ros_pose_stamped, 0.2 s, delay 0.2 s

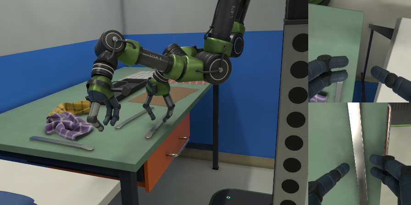R 358 272 832, 0 0 -100, -100 -5 0, 32, tips 0 -25 145, 12 24 146, -12 24 146. L 401 582 900, 0 0 -100, -4 100 0, 31, tips 0 24 129, 12 -24 131, -12 -24 131. Base. Camera -39 1265 1204, 37 -89 -28, -93 -37 -5
right_pose: {position: {x: 0.3577, y: 0.2719, z: 0.8325}, orientation: {x: -0.725, y: 0.689, z: 0.000, w: 0.002}}
right_gripper: {position: 0.0317}
right_thumb: {thumb_x: 0.0000, thumb_y: -0.0247, thumb_z: 0.1454}
right_index: {index_x: 0.0115, index_y: 0.0239, index_z: 0.1465}
right_middle: {middle_x: -0.0115, middle_y: 0.0242, middle_z: 0.1465}
left_pose: {position: {x: 0.4007, y: 0.5820, z: 0.9003}, orientation: {x: -0.018, y: 1.000, z: -0.001, w: 0.000}}
left_gripper: {position: 0.0311}
left_thumb: {thumb_x: 0.0000, thumb_y: 0.0245, thumb_z: 0.1291}
left_index: {index_x: 0.0115, index_y: -0.0238, index_z: 0.1306}
left_middle: {middle_x: -0.0115, middle_y: -0.0238, middle_z: 0.1306}
base: {forward: 0.0000, left: 0.0000, turn_left: 0.000}

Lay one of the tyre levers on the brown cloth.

right_pose: {position: {x: 0.3577, y: 0.2727, z: 0.8210}, orientation: {x: -0.725, y: 0.689, z: 0.000, w: 0.003}}
right_thumb: {thumb_x: 0.0000, thumb_y: -0.0246, thumb_z: 0.1452}
right_index: {index_x: 0.0115, index_y: 0.0240, index_z: 0.1466}
right_middle: {middle_x: -0.0115, middle_y: 0.0242, middle_z: 0.1466}
left_gripper: {position: 0.0316}
left_thumb: {thumb_x: 0.0000, thumb_y: 0.0247, thumb_z: 0.1292}
left_index: {index_x: 0.0115, index_y: -0.0240, index_z: 0.1307}
left_middle: {middle_x: -0.0115, middle_y: -0.0240, middle_z: 0.1307}
base: {forward: -0.0001, left: 0.0000, turn_left: 0.000}
